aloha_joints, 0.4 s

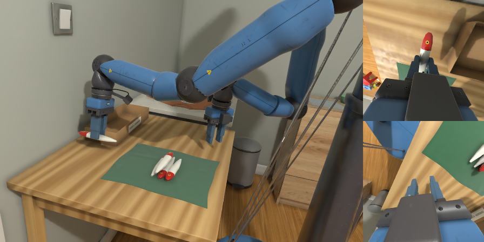R joints -34 -13 126 0 -112 -104, 302 -65 833, 2 1 -100, 67 74 2, 33. L joints -10 41 54 -10 -97 14, 655 150 847, 0 18 -98, 7 -98 -18, 24. Torso joints 660. Base. Camera 170 798 1220, 28 -89 -36, -94 -33 11
[-0.182, 0.717, 0.944, -0.180, -1.697, 0.236, 0.25, -0.596, -0.220, 2.206, 0.002, -1.962, -1.812, 0.35, 0.660, 0.000, 0.000, 0.000]

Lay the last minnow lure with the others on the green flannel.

[-0.221, 0.525, 1.313, -0.225, -1.808, -0.013, 0.16, -0.596, -0.220, 2.206, 0.001, -1.962, -1.811, 0.35, 0.660, 0.000, 0.000, 0.000]
